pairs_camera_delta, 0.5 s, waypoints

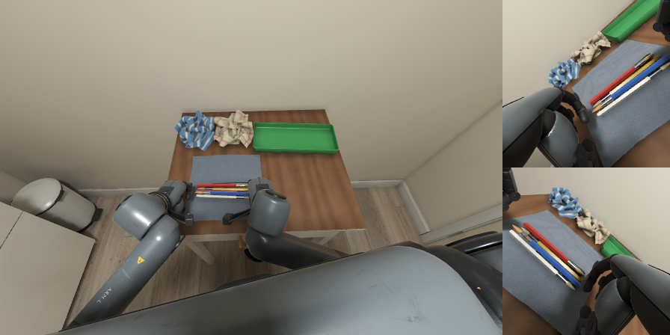R 14 107 620, 1 55 83, -7 -83 55, 9, tips 17 28 108, 26 64 109, 6 44 75, -13 41 67. L -203 113 618, -1 55 83, -1 83 -55, 12, tips 18 -27 107, 26 -66 109, 6 -44 75, -13 -40 66. Base. Head -13 56. Camera 1438, 0 -55 -83

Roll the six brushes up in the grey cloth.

R: position x=+0 y=+0 z=+0 rotation rx=+0.0 ry=+0.1 rz=+0.0 grip=+9 thumb thumb_x=+0 thumb_y=-7 thumb_z=+8 index index_x=+1 index_y=+10 index_z=+10 middle middle_x=+0 middle_y=+1 middle_z=+11 ring ring_x=+0 ring_y=-1 ring_z=+5 | L: position x=+4 y=+2 z=+0 rotation rx=-0.1 ry=+0.1 rz=-0.1 grip=+1 thumb thumb_x=+0 thumb_y=+0 thumb_z=+0 index index_x=+0 index_y=+0 index_z=+0 middle middle_x=+0 middle_y=+0 middle_z=+0 ring ring_x=+0 ring_y=+0 ring_z=+0 | base forward=+0 left=+0 turn_left=+0.0
